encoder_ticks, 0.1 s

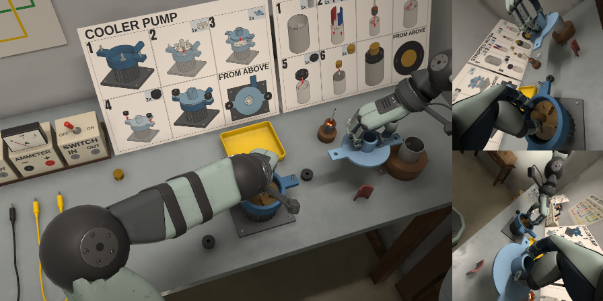R joints 139 32 33 88 14 -55 -91, 520 -163 163, -1 -1 -100, 10 100 -1, 26, tips 13 19 104, 18 57 105, 3 58 106, -10 51 102. L joints 134 26 55 115 40 1 -32, 495 52 112, 1 0 -100, -86 52 -1, 23, tips 12 -21 104, 18 -56 106, 4 -57 106, -10 -59 102. Torso joints 631. Base. Camera 83 206 863, 55 -10 -83, -19 -98 0
3635,2414,2419,3047,2210,1418,1014,26,13,19,104,18,57,105,3,58,106,-10,51,102,3577,2346,2669,3355,2503,2065,1687,23,12,-21,104,18,-56,106,4,-57,106,-10,-59,102,631,0,0,2048

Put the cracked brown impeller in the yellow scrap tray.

3636,2415,2419,3048,2210,1418,1015,12,14,38,99,17,47,102,4,49,103,-10,51,102,3564,2345,2662,3360,2495,2083,1685,14,12,-25,104,18,-50,106,4,-51,106,-10,-55,102,631,0,0,2048
